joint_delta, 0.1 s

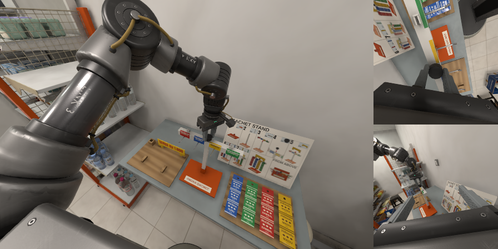R joints -8 55 48 121 -61 31 -106, 428 -405 447, 61 79 -7, 79 -61 -3, 110. L joints 123 -1 -130 90 -49 33 -132, 546 50 321, 0 0 -100, -73 68 0, 33. Torso joints 828. Base. Head 17 40. Camera 132 25 733, 73 23 -64, 30 -95 0

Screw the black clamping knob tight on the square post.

L520487465507549514293511 B500500500
